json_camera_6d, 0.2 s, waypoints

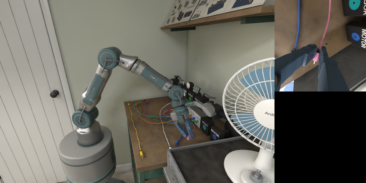R 283 235 791, 36 93 10, 75 -22 -63, 11. Base. Camera 568, -7 -93 -35
{"arm": {"position": [0.283, 0.235, 0.791], "rotation": [0.561, -0.304, 0.770, 0.746, -0.218, -0.630], "gripper": 0.011}, "base": [0.000, 0.000, 0.000]}

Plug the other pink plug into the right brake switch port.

{"arm": {"position": [0.281, 0.173, 0.778], "rotation": [0.391, -0.322, 0.862, 0.835, -0.271, -0.479], "gripper": 0.009}, "base": [0.000, 0.000, 0.000]}
